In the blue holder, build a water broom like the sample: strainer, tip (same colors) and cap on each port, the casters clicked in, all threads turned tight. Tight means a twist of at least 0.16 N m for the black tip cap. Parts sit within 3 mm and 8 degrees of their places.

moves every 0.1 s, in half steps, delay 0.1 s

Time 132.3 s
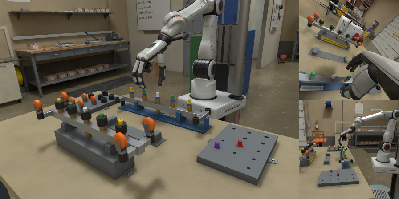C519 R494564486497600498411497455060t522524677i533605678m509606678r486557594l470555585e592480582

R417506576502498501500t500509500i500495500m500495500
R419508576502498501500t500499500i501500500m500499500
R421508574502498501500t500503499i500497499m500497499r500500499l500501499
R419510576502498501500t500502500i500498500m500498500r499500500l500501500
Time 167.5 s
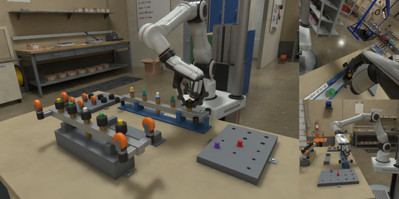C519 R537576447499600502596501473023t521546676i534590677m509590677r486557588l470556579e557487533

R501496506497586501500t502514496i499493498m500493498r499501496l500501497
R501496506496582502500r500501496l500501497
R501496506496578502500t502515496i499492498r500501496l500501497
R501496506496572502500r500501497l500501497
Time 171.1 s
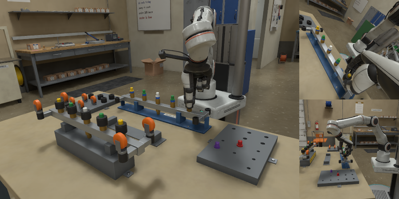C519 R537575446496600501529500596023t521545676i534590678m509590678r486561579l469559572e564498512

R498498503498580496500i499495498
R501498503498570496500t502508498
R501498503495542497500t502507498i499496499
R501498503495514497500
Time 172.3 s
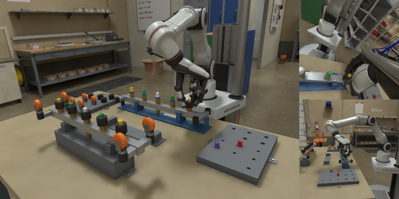C519 R537576447499600502590500544024t522545677i534590678m509590678r486561579l469559572e555496519

R501498503t500506498
Rt500505499i499497499m500497499
R501498503500496500500t500502500i500499500m500499500
R501498503500494500500t500499500i500501500m500501500
R501498503500494500500t500499500i500501500m500502500
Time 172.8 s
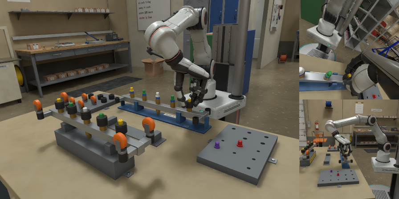C519 R537576447499600501589500545024t522544677i533590678m509590678r486561579l469559572e555496519

R501498503500490500500t500498500i500502500m500502500
R501498503500470500500t500498500i500503500m500503500
R502498501500450500500t500496500i500504500m500504500
R503498499500438500500i500502500r500500501l500500501
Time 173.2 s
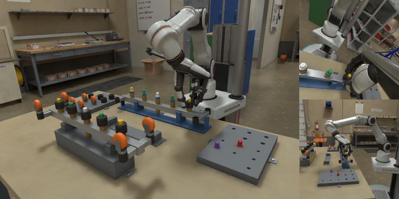C519 R537575447499600501580500560030t522542677i534593678m509593678r486561579l469559572e556498516

R502498501502432501500t500497500r500499502l500500504
R503500502502424501500r500497509l501497507
R503500502502416501500t499499500r500498506l501498504
R505500503502406501500r500496506l501498506
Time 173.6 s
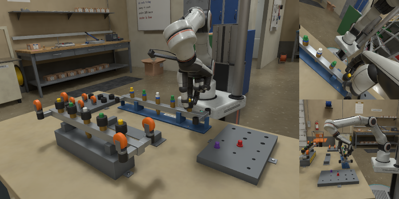C519 R537575446500600500545500589035t522538677i534595678m509595678r486559583l469558577e560499512

R505498503502400504500r500498505l501498504
R505496503502396504500l501498504
R502496504501396503500r500500503l500500502
R502496504499396502500r500501502l500500502
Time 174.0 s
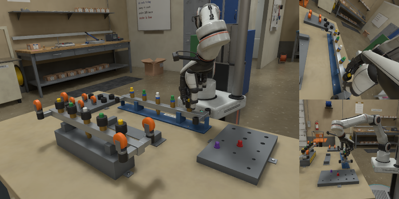C519 R538575446500600500472499596036t521538677i534595678m509596678r486556591l470555583e570494517

R504496505499396502500r500501502
R504496505499398502500
R501496506499402502500
R501496506499404502500
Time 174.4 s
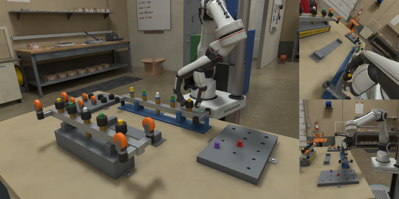C519 R538575447500600501408500540036t521538677i534595678m509596678r486557593l469555585e577482540

R501496506496406502500
R502496504497408501500
R501496506497412501500
R499496504496420499500
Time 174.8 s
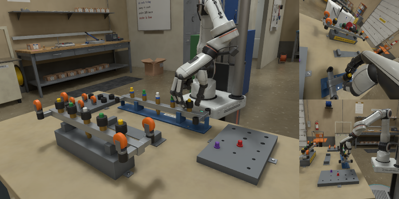C519 R538575447499600502402500478036t521538677i534595678m509596678r486557594l469555585e578478556

R498496506496426499500
R498496506496438499500
R498496503496448499500
R498496503497456498500
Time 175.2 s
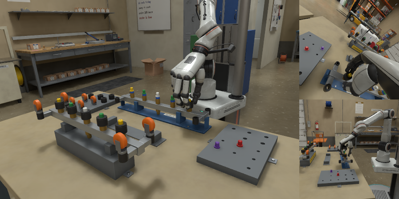C519 R538575448499600502432501427036t521538677i534595678m509596678r486557594l469555585e580478571

R498498503497462498500
R496498502496468499500
R496496502497470501500
R499496502498472499500
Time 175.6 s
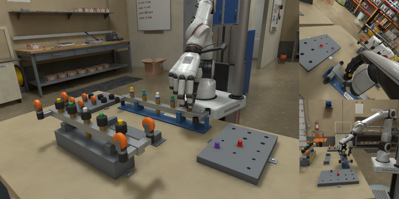C519 R538576448499600501453501412036t521538677i534595678m509596678r486557594l469555585e581478572

R499498502499472497500
R496498502498472499500
R497498501498470499500
R499498502499468497500
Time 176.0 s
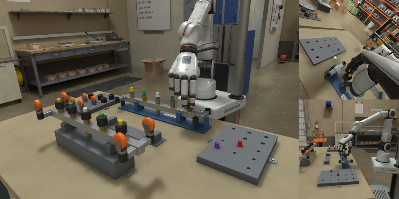C519 R538575448499600501474501404036t521538677i534595678m509596678r486557594l469555585e581478571

R499500502499468497500
R499500502498464499500
R499498502498460499500
R496498502498456499500
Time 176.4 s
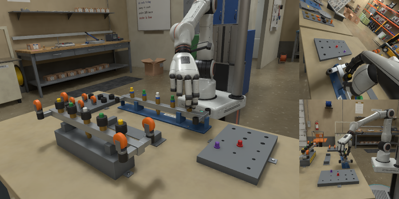C519 R538575448499600501504501400036t521538677i534595678m509596678r486557594l469555585e578477566

R496498502501452498500
R497500501501448498500
R497500501501450498500
R499500502501468498500
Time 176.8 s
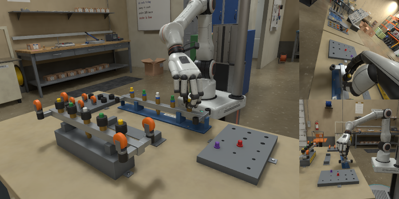C519 R537575448499600501535501407036t521538677i534595678m509596678r486557594l469555585e574478560

hold
hold
hold
R499500504501504498500t500506500i500495500m500494500
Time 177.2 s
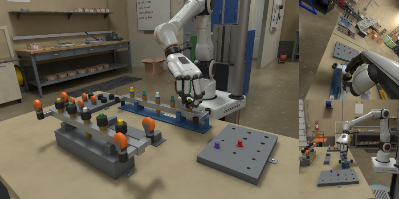C519 R537575448500600501548501412036t521538677i534595678m509596678r486557594l469555585e571479556

R499500504501506498500i500490500
R501500503500506500500t500505500i500495500m500494500
R501500503499506502500t500505500i500501500m500499499
R499500504500508500500t500505499i499496499m499496499
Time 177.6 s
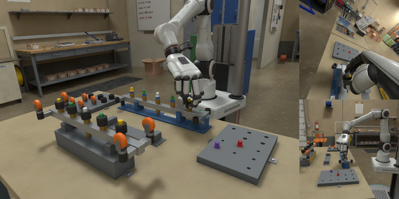C519 R537576448500600501545501411026t521543677i534589679m509591679r486557594l469555585e572478557

R499500504500510500500t501515495i498490497m499491496r500501497l501501497
R501498503500526500500t502520493i498486496m499488495r500500496l501501496
R501498503499544502500t503520493m500488495r500500496
R501498503499550502500t503523492i498486496m500488495r500500496l501501496
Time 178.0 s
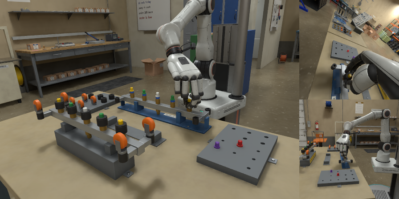C519 R537576448501600502535501406022t521546676i534589678m509590678r486557591l470556582e574478559

R501498503499548502500t504526491i498485495m499487495r500500496
R501498503499544502500t504527490i497485495m499486494r500501496l501501497
R501498503501540503500t504527491r499501496l500501497
R501498503501536503500r499501496l500501497
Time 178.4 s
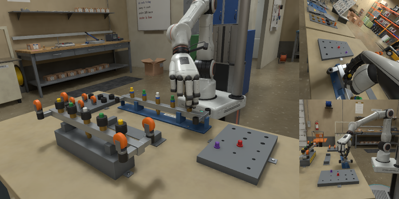C519 R538576448501600501499501400021t521546676i534588678m509589677r486557586l470557578e579477567

R499498504501532503500
R499498504499530502500r500501497l500501497
R501498503500530500500
R501498503502530501500
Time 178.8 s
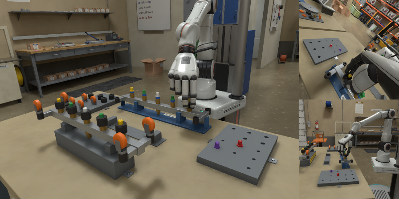C519 R538576448500600500471501404021t521546676i534588678m509589677r486558581l469559574e581478571

R499498502502528501500m499487495r499502499
R501498503502530501500
R501498503502532501500
R499498502499534502500
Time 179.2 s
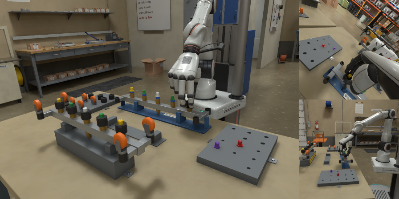C519 R538576448500600501453501412021t521546676i534588678m508589677r486560580l469559573e581478572

R499498502499540502500
R499498502502546501500
R499498502502554501500
R499498502502564501500
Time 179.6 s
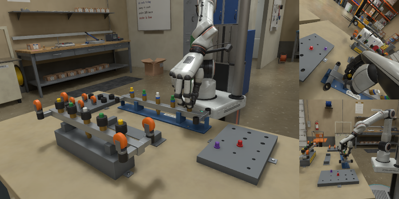C519 R538575447500600500425500434021t521546676i534588678m508589677r485560580l469559573e579477569

R500498500502566501500
R500498500502542501500
R499498502502514501500
hold
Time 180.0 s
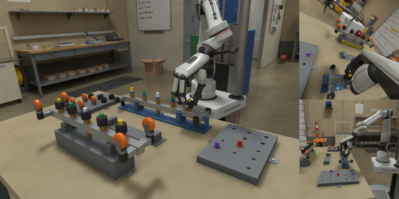C519 R538575447499600499406499466021t521546676i534588678m508588678r485560580l469559573e578478561

hold
R499498502501532498500
R499498502501564498500
R500498500503576499500
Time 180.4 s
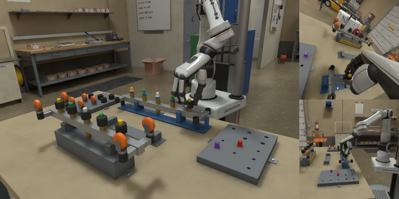C519 R538575447499600500401499483021t521546676i534588678m508588677r485560580l469559573e578478554

R500498500502572501500
R500498500500546500500
R502500501501516498500
R501498503
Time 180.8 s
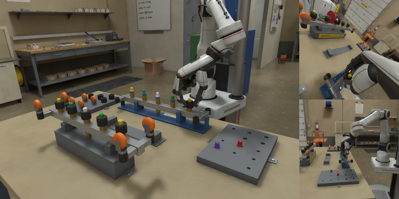C519 R538575447498600499403499525021t521546676i534588678m508588678r485560580l469559573e578481543

hold
R501498503501506498500
R499498502500532500500
R500498500500560500500
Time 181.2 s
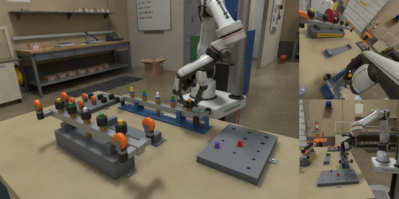C519 R538575447499600500404499526021t521546676i534588678m508588678r485560580l469559573e578481542

R500498500500576500500
R500498500501574498500
R500498500501546498500
hold
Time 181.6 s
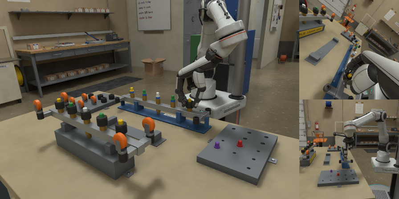C519 R538576446498600500432499573021t520546676i534588678m508589678r485560580l469559573e575488526

hold
hold
hold
R498496503500534500500
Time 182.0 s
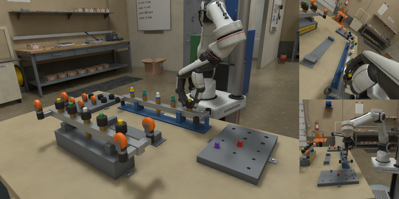C519 R538576446499600500433499575021t520546676i534588678m508589678r485560580l469559573e575488526

R498496503500566500500
R497500501500578500500
R499498502501574498500
R499498502499546497500
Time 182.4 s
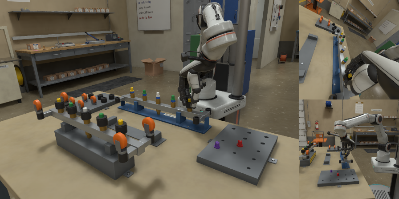C519 R537576446498600501480498598021t518546676i534587678m508590678r485560580l469559573e569495515

Rt507524492m500488495r500501499l500500499
Rt508521493i498488496
Rt508524492i498487496m500487495r500501499
R501496503500506500500t509527491i497485495m500486494
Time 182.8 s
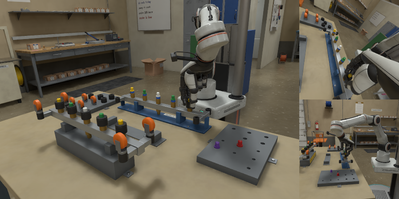C519 R537576446499600501486499599021t517546676i534587678m509590678r486561579l468559572e568496514

R501496503500530500500
R499498502500552500500
R499496502498538499500t510527491m499485494
R501496503498514499500
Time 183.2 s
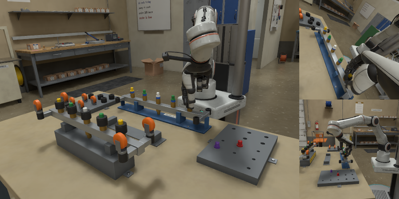C519 R537576446499600501510499599021t515546675i534586678m509591678r486561579l468559572e565498512

Rt513527491
R503496502
Rt511521494i497490497m499488496
Rt504507499i499496499m500496499
Rt500499500i500501500m500501500
Rt500499500
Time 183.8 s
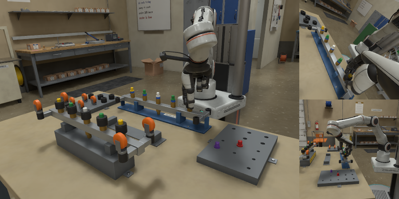C519 R537576447499600501512499599023t515545676i534587678m509592679r486561579l468559572e564498512

R503498502500502500500t500499500i500502500m500501500
Rt500498500m500502500
Rt501494500i499506500m500505500r500499502l500499502
R501498503t504491500i499510499m500507499
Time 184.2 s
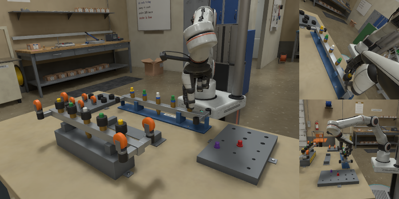C519 R537576446499600501513499599028t515543676i535590678m509594679r486561579l468559572e564499512

Rt505493500i499510499m500504499r500497508l501497507
Ri500505500r500498506l501499505
R499494502t502499501i500500501l502497505
R499468504r500500503l501499506
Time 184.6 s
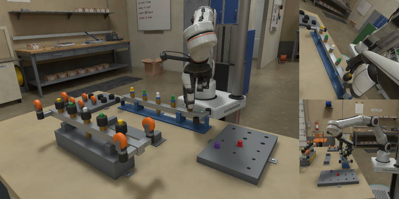C519 R537576446499600501513499599043t520535676i534600678m509599678r486558587l469557578e564499512

R494442508498496499500t501500500
R468440526498480499500r500500503l501500503
R439458548500464500500r500500503l501500502
R421472562502454501500r500500503
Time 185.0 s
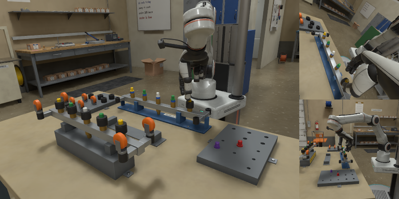C519 R533565450499600500503500600043t521535676i534599678m509599678r486558590l470555584e565496515

R418482567502448501500r500500503
R415490568502448501500r500499502
R414492570501446503500
R414494570501446503500
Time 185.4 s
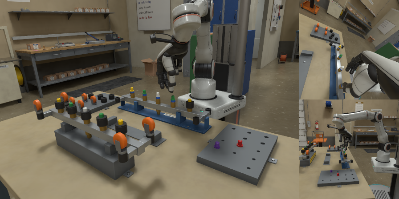C519 R512562465500600500460500592043t521535676i534599678m509599678r486557594l470555585e566485533

R415494568501448503500
R413496567501448503500
R412498569499446504500
R414502570499446504500
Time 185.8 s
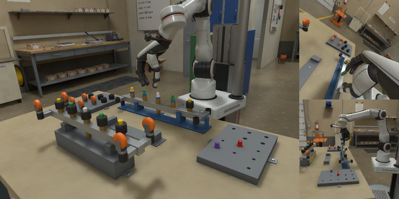C519 R495561478501600501431500572043t521535676i534599678m509599678r486557594l470555585e568481546

R415502568499448504500
R415504568499448504500
R415506568499448504500
R414508570499446504500
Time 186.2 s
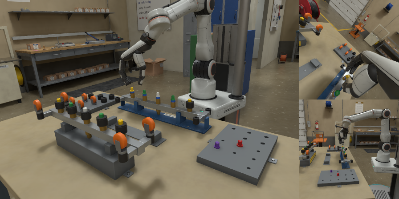C519 R474563494501600502406501534043t521535676i534599678m509599678r486557594l470555585e574478562

R415510568498448503500
R421510562497452505500
R428510555497458505500
R436510551498462506500
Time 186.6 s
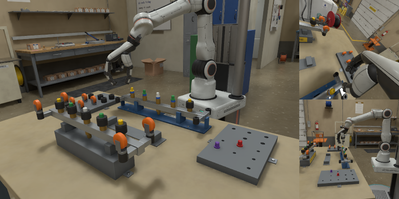C519 R459565505502600501400502501043t521535676i534599678m509599678r486557594l470555585e575478565

R444512544499468504500
R451512539498472503500
R452512538498472503500
R456514536498474503500
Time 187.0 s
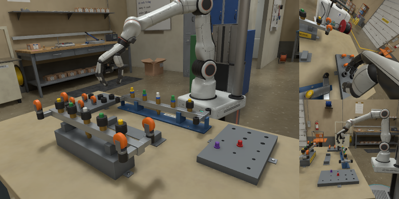C519 R446569515502600502404502473043t521535676i534599678m509599678r486557594l470555585e569478564

R458514534498476503500
R458516534498476503500
R456520536499474502500
R455530537499474502500
